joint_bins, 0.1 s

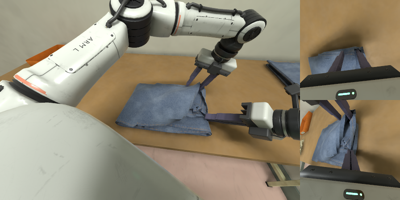R joints 82 51 -83 117 96 -49 47, 443 -25 846, 17 69 -71, 34 -71 -61, 2. L joints 109 4 -110 59 102 -93 68, 574 87 866, 9 25 -96, 30 -93 -22, 50. Torso joints 217. Base. Head 35 48. Camera 135 45 1184, 55 38 -74, 57 -82 0

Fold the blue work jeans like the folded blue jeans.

128 128 128 128 128 128 128 0 136 136 127 141 134 133 133 99 127 128 128 128 128 128
